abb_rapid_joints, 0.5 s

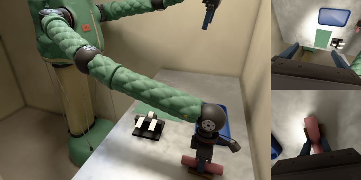R joints 79 31 -92 31 91 -77 -5, 1043 -533 26, -1 0 -100, 8 -100 0, 32. L joints 99 -5 -76 39 89 -115 46, 949 -144 453, -18 8 -98, -1 -100 -8, 110. Torso joints 753. Base. Camera 1059 -1034 579, -42 78 -47, 89 46 -4
T_ROB_R: MoveAbsJ [78.6,31.0,-91.7,30.7,91.4,-77.3,-5.2], vmax, fine, tool0;
T_ROB_R: g_MoveTo 32.3;
T_ROB_L: MoveAbsJ [98.7,-5.0,-76.0,39.3,89.3,-115.0,46.2], vmax, fine, tool0;
T_ROB_L: g_MoveTo 110.0;
Set_torso [753.1];
Set_base [0.0,0.0,0.0];

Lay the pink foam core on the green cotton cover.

T_ROB_R: MoveAbsJ [84.1,39.3,-94.4,50.2,91.4,-80.3,-1.1], vmax, fine, tool0;
T_ROB_R: g_MoveTo 21.2;
T_ROB_L: MoveAbsJ [98.8,-4.9,-75.9,39.5,89.4,-115.0,46.3], vmax, fine, tool0;
